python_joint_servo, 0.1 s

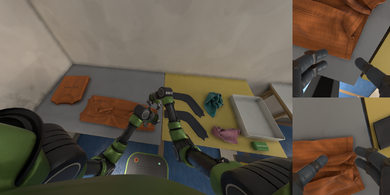R joints -21 14 93 30 -84 129, 535 5 87, -1 -3 -100, -25 -97 3, 47, tips 0 -33 146, 12 32 147, -12 32 147. L joints -28 -9 120 26 -84 137, 376 14 87, -1 4 -100, 27 -96 -4, 47, tips 0 33 146, 12 -31 147, -12 -31 147. Torso joints 660. Base. Head 8 56. Camera 103 10 854, 55 8 -83, 14 -99 0
right.servo_j([-0.360, 0.249, 1.623, 0.531, -1.464, 2.244])
right.gripper.move(0.047)
right.move_thumb(0.000, -0.033, 0.146)
right.move_index(0.012, 0.032, 0.147)
right.move_middle(-0.012, 0.032, 0.147)
left.servo_j([-0.490, -0.151, 2.090, 0.460, -1.458, 2.391])
left.gripper.move(0.047)
left.move_thumb(0.000, 0.033, 0.146)
left.move_index(0.012, -0.031, 0.147)
left.move_middle(-0.012, -0.031, 0.147)
torso.move(0.660)
base.move(0.000, 0.000, 0.000)
head.move(0.140, 0.978)

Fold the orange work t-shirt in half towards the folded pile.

right.servo_j([-0.364, 0.246, 1.602, 0.531, -1.441, 2.235])
right.move_index(0.012, 0.031, 0.147)
left.servo_j([-0.483, -0.162, 2.074, 0.465, -1.438, 2.373])
left.gripper.move(0.048)
left.move_index(0.012, -0.032, 0.147)
left.move_middle(-0.012, -0.032, 0.147)
